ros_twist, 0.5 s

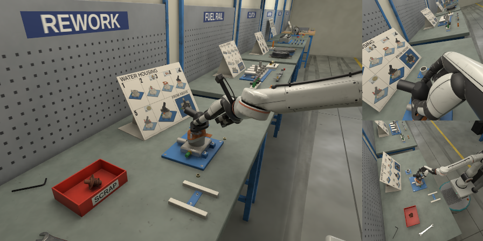R 670 -151 1026, 78 1 -62, 1 -100 -1, 27, tips 21 34 176, 21 100 178, 9 64 89, -15 61 79, -31 59 72. Base. Camera 349 588 1396, 44 -79 -43, -88 -48 0

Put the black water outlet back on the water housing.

twist: {linear: {x: 0.010, y: 0.013, z: -0.025}, angular: {x: 0.00, y: 0.00, z: 0.00}}
gripper: {position: 0.012}
thumb: {thumb_x: 0.000, thumb_y: 0.000, thumb_z: 0.000}
index: {index_x: 0.000, index_y: 0.000, index_z: 0.000}
middle: {middle_x: 0.000, middle_y: 0.000, middle_z: 0.000}
ring: {ring_x: 0.000, ring_y: 0.000, ring_z: 0.000}
little: {little_x: 0.000, little_y: 0.000, little_z: 0.000}
cmd_vel: {linear: {x: 0.000, y: 0.000}, angular: {z: 0.000}}
